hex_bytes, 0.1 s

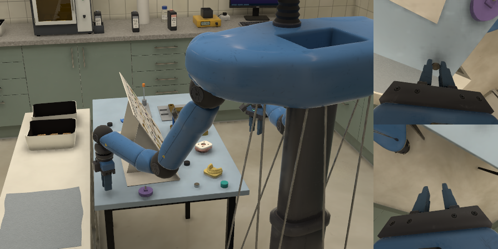R 318 959 1989, 0 100 0, -71 0 71, 33. L -314 1027 1625, 0 100 0, 43 0 -90, 20. Base. Camera 1065, 0 42 91, 100 0 0

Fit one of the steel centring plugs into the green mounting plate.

800800800800800800A6580487B7A58047FE7E4FFF800800800
